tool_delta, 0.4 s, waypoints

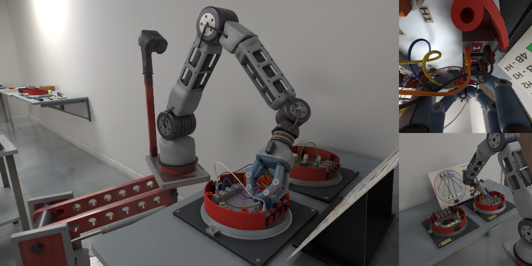R 145 336 592, -45 71 -53, 72 -6 -69, 12, tips 18 -16 145, 18 11 143, -18 8 147, -18 -8 147. Base. Camera 414, -1 27 96, 100 2 0

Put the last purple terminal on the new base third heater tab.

R498502499496500500516t500501500i500517505m500477488r500523488 B500500500
